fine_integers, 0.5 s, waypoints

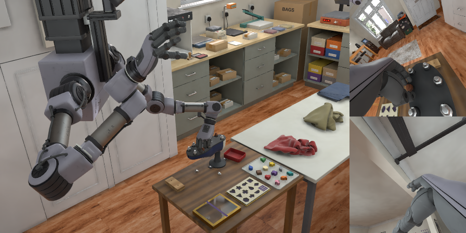R 451 -341 972, 96 26 11, 2 -45 90, 96, tips 15 -12 123, 26 105 124, 5 106 125, -16 106 122, -40 102 103. L 453 343 189, 0 0 -100, 43 90 0, 25, tips 15 -27 124, 22 -66 125, 5 -67 126, -11 -40 66, -27 -38 59. Base. Camera 556 -1279 1232, -13 88 -46, 99 11 -7
45149,-34132,97175,13540,11253,17911,9600,1501,-1206,12306,2592,10545,12443,500,10635,12531,-1610,10621,12173,-3973,10203,10318,45349,34301,18906,6935,30623,-19,2472,1475,-2688,12422,2220,-6639,12514,500,-6682,12561,-1133,-4022,6565,-2713,-3799,5936,0,0,0

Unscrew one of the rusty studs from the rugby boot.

45142,-34109,97163,13605,11322,17909,9600,1499,-1201,12307,2591,10539,12445,500,10631,12533,-1610,10615,12175,-3972,10200,10320,45332,34371,19005,7661,30545,-26,2329,1471,-2844,12422,2197,-6490,12513,500,-6476,12559,-1160,-4066,6441,-2731,-3788,5877,2,-6,-1
